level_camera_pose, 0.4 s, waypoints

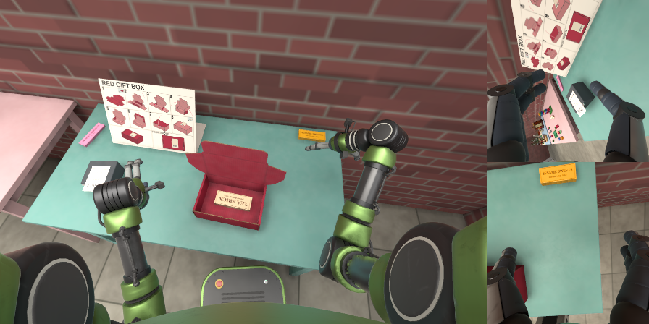R 322 690 443, 6 94 34, 99 0 -17, 126, tips 0 -87 138, 12 86 139, -12 86 139. L -344 675 344, -26 53 81, 15 85 -51, 68, tips 0 43 146, 12 -42 147, -12 -41 147. Base. Camera 910, 0 86 50, 100 0 0
R581672361506594534599500483126t500500500i500500500m500500500 L414669336474553581515585449068t500500500i500500500m500500500 B500500500

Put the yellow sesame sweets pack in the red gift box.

R581699361t500499499i500500499 L414696336474553581514585449068
